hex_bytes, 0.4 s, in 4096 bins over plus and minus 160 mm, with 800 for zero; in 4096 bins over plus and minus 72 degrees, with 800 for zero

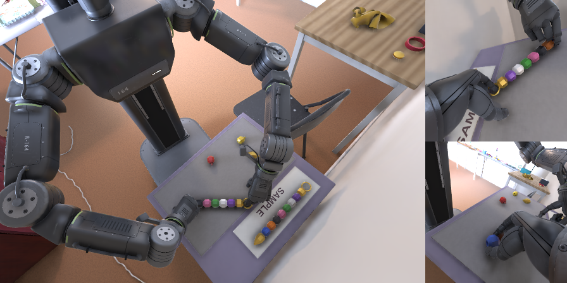R -159 694 130, -27 94 22, 63 0 78, 16, tips 12 19 104, 12 56 106, 6 38 52, -9 35 47, -18 35 42. L 50 693 160, -23 97 9, 17 -5 98, 26, tips 13 -12 105, 13 -66 106, 5 -37 62, -9 -34 55, -18 -33 50. Base. Camera 711, -8 89 45, 100 9 0

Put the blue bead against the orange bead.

83480376A7FB80180DA857FD7988027FF8818028007F283A7FC7FD81D7FB7F382880D803802800800800AAE800800800800800800800800800800800800800800800800800800
